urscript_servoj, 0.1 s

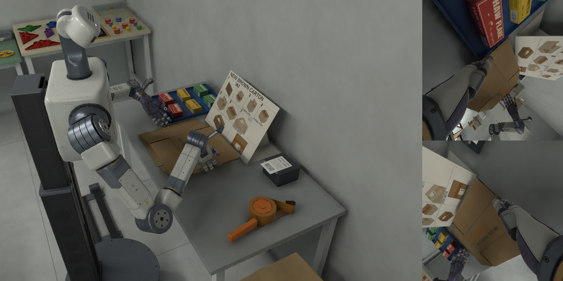R joints 26 19 -43 111 47 -76 125, 460 66 165, -6 95 -31, 42 -25 -87, 31, tips 56 104 74, 26 143 97, 5 157 98, -17 148 93, -39 120 89. L joints -23 37 36 74 113 -87 61, 349 475 116, 43 -87 26, -38 8 92, 30, tips 56 -104 74, 27 -143 98, 6 -155 100, -17 -147 94, -39 -120 88. Torso joints 743. Base. Camera 204 -1215 1154, 18 78 -59, 97 -23 0
servoj([0.4466, 0.3364, -0.7574, 1.9311, 0.8179, -1.3297, 2.1841]) # right
rq_move(172) # right
set_thumb([0.056, 0.104, 0.074]) # right
set_index([0.026, 0.143, 0.097]) # right
set_middle([0.005, 0.157, 0.098]) # right
set_ring([-0.017, 0.148, 0.093]) # right
set_little([-0.039, 0.120, 0.089]) # right
servoj([-0.4025, 0.6457, 0.6257, 1.2922, 1.9794, -1.5218, 1.0585]) # left
rq_move(175) # left
set_thumb([0.056, -0.104, 0.074]) # left
set_index([0.027, -0.143, 0.098]) # left
set_middle([0.006, -0.155, 0.100]) # left
set_ring([-0.017, -0.147, 0.094]) # left
set_little([-0.039, -0.120, 0.088]) # left
set_torso([0.743])
set_base([0.000, 0.000, 0.0000])

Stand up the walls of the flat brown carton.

servoj([0.5464, 0.2745, -0.8052, 1.9709, 0.7770, -1.4791, 2.2866]) # right
rq_move(213) # right
set_middle([0.003, 0.143, 0.112]) # right
set_ring([-0.017, 0.137, 0.104]) # right
set_little([-0.039, 0.122, 0.086]) # right
servoj([-0.3890, 0.5984, 0.5900, 1.3358, 1.9936, -1.5134, 1.0932]) # left
rq_move(181) # left
set_index([0.027, -0.144, 0.094]) # left
set_middle([-0.002, -0.150, 0.105]) # left
set_ring([-0.022, -0.142, 0.100]) # left
set_little([-0.039, -0.122, 0.086]) # left
set_base([0.000, 0.000, -0.0001])
